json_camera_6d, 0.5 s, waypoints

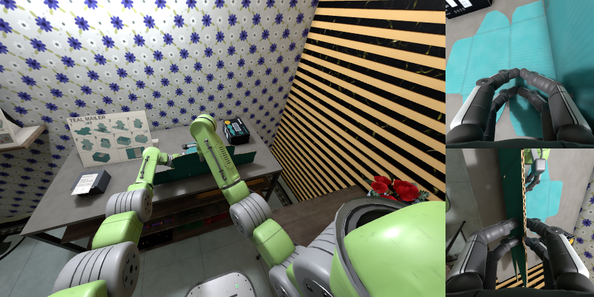R -91 27 735, -11 38 92, -24 -91 35, 0, tips 18 -8 142, 18 5 145, -18 7 145, -18 -6 143. L -189 103 899, 59 25 77, 27 84 -48, 0, tips 18 6 146, 18 -7 146, -18 -9 146, -18 4 144. Base. Camera 1528, 0 -72 -70
{"right": {"position": [-0.091, 0.027, 0.735], "rotation": [-0.965, 0.185, -0.187, -0.241, -0.906, 0.347], "gripper": 0.000, "thumb": [0.018, -0.008, 0.142], "index": [0.018, 0.005, 0.145], "middle": [-0.018, 0.007, 0.145], "ring": [-0.018, -0.006, 0.143]}, "left": {"position": [-0.189, 0.103, 0.899], "rotation": [0.764, -0.487, -0.424, 0.266, 0.836, -0.480], "gripper": 0.000, "thumb": [0.018, 0.006, 0.146], "index": [0.018, -0.007, 0.146], "middle": [-0.018, -0.009, 0.146], "ring": [-0.018, 0.004, 0.144]}, "base": [0.000, 0.000, 0.000]}

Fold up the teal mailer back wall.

{"right": {"position": [-0.101, 0.012, 0.766], "rotation": [-0.963, 0.191, -0.189, -0.247, -0.905, 0.346], "gripper": 0.000, "thumb": [0.018, -0.004, 0.141], "index": [0.018, -0.013, 0.134], "middle": [-0.018, -0.012, 0.135], "ring": [-0.018, 0.014, 0.132]}, "left": {"position": [-0.273, 0.048, 0.842], "rotation": [0.761, -0.491, -0.425, 0.267, 0.833, -0.486], "gripper": 0.009, "thumb": [0.018, 0.012, 0.146], "index": [0.018, -0.012, 0.146], "middle": [-0.018, -0.015, 0.146], "ring": [-0.018, 0.014, 0.147]}, "base": [0.000, 0.000, 0.000]}
